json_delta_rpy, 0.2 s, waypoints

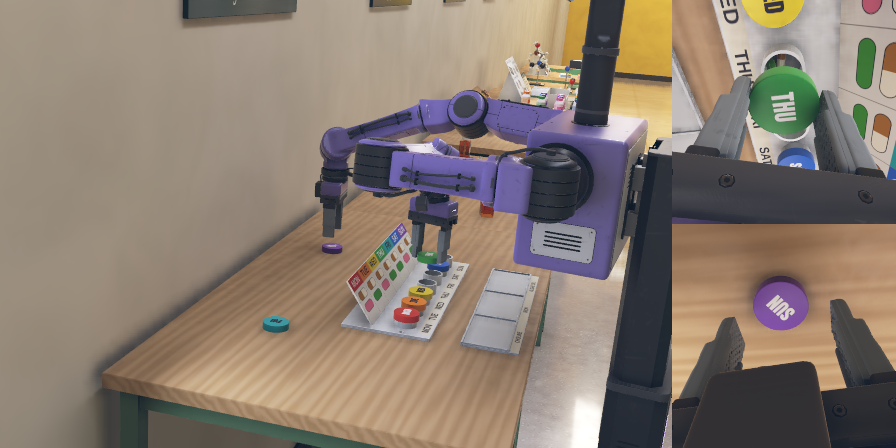R 671 -256 50, -1 0 -100, 21 -98 0, 70. L 360 -81 89, 0 0 -100, 98 -18 0, 50. Base. Camera -182 1675 660, 38 -88 -27, -91 -42 6

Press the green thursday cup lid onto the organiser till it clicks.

{"right": {"position": {"x": -0.2, "y": 0.9, "z": -10.2}, "rotation": {"roll": 0.1, "pitch": -0.5, "yaw": -2.0}}, "left": {"position": {"x": -0.8, "y": -0.2, "z": -12.1}, "rotation": {"roll": -0.2, "pitch": -0.1, "yaw": 0.0}, "grip": 0.40}}
